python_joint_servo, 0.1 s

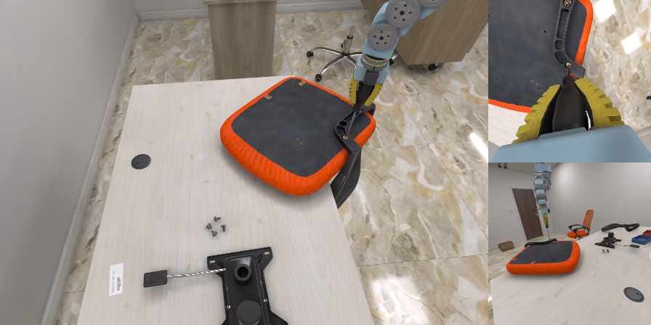R joints 14 33 -6 -10 2 -19 -103, 780 -67 256, 0 -1 -100, -98 -18 0, 17. Torso joints 428. Base. Camera 771 720 854, 28 -56 -78, -90 -44 -2
arm.servo_j([0.237, 0.577, -0.107, -0.180, 0.029, -0.336, -1.792])
arm.gripper.move(0.017)
torso.move(0.428)
base.move(0.000, 0.000, 0.000)

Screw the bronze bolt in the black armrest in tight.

arm.servo_j([0.225, 0.574, -0.094, -0.175, 0.032, -0.340, -1.745])
arm.gripper.move(0.004)
